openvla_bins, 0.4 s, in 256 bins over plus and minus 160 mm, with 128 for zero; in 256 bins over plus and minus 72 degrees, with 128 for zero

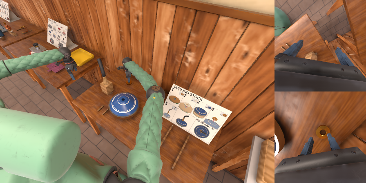R -87 -123 1345, 1 65 76, -15 -75 65, 48. L -539 -152 1158, 1 64 77, -14 -76 64, 110. Base. Camera 1015, -1 -65 -76

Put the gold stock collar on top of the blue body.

129 130 142 128 128 128 205 128 128 127 128 128 128 255 128 128 128
